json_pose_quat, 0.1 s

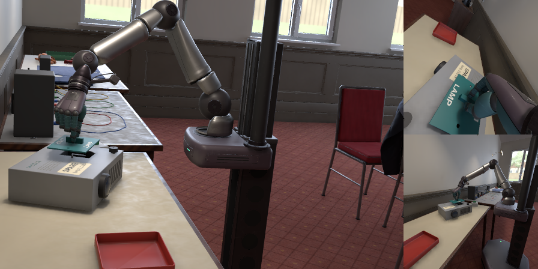R 528 247 153, 0 0 -100, 30 95 0, 1, tips 15 34 124, 16 56 126, 7 45 63, -10 43 56, -22 41 51. Camera 473 1743 539, -20 -95 -23, -98 19 9
{"arm": {"position": [0.528, 0.247, 0.153], "rotation": [0.001, -0.154, -0.988, -0.002], "gripper": 0.001, "thumb": [0.015, 0.034, 0.124], "index": [0.016, 0.056, 0.126], "middle": [0.007, 0.045, 0.063], "ring": [-0.010, 0.043, 0.056], "little": [-0.022, 0.041, 0.051]}}

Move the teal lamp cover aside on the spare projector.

{"arm": {"position": [0.546, 0.307, 0.153], "rotation": [0.000, -0.154, -0.988, -0.002], "gripper": 0.000, "thumb": [0.016, 0.045, 0.121], "index": [0.018, 0.043, 0.122], "little": [-0.021, 0.041, 0.052]}}
